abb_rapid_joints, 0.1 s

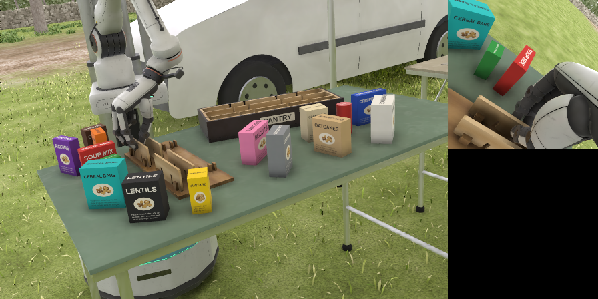R joints -20 32 109 -71 66 112, 606 37 65, 2 -7 -100, 29 -95 8, 1, tips 22 54 176, 33 76 178, 9 76 178, -14 57 86, -30 57 77. Torso joints 516. Base. Camera 1948 50 491, -92 17 -34, 23 97 -12
MoveAbsJ [-20.1,31.7,108.6,-70.6,66.1,112.2], vmax, fine, tool0;
g_MoveTo 0.7;
Set_thumb [21.5,53.8,176.1];
Set_index [33.3,75.9,177.6];
Set_middle [8.7,75.7,178.3];
Set_ring [-14.0,57.4,86.0];
Set_little [-29.9,57.2,77.5];
Set_torso [515.6];
Set_base [0.0,0.0,0.0];

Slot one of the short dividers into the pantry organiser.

MoveAbsJ [-20.1,31.5,108.6,-70.5,66.2,112.0], vmax, fine, tool0;
g_MoveTo 0.0;
Set_thumb [23.6,71.0,170.2];
Set_index [31.6,68.3,174.8];
Set_middle [7.9,66.0,174.0];
Set_ring [-14.0,58.3,82.5];
Set_little [-30.0,58.1,74.8];
